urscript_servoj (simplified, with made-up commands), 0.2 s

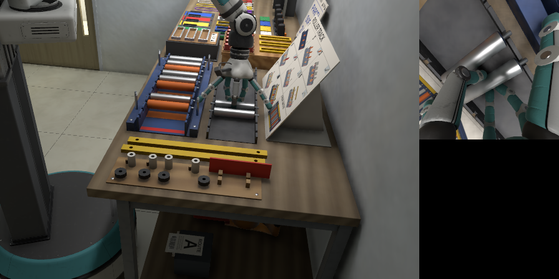R joints 17 57 81 -17 44 -73, 630 -227 828, -8 -19 -98, 36 91 -20, 25, tips 0 -21 146, 110 -36 131, 11 17 146, -11 17 145, -111 -36 130. Torso joints 728. Base. Camera 221 -1242 1425, 26 78 -56, 96 -27 6
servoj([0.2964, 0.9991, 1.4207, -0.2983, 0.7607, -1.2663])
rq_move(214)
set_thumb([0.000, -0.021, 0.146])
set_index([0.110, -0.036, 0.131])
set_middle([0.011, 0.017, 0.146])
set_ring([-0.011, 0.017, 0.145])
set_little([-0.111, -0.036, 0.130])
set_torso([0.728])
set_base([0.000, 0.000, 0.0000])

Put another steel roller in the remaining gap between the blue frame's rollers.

servoj([0.2959, 0.9778, 1.4306, -0.2941, 0.7712, -1.2711])
rq_move(241)
set_thumb([0.000, 0.002, 0.133])
set_index([0.104, -0.034, 0.136])
set_middle([0.002, 0.002, 0.135])
set_ring([-0.002, 0.002, 0.136])
set_little([-0.105, -0.034, 0.136])
set_base([0.000, 0.000, 0.0001])
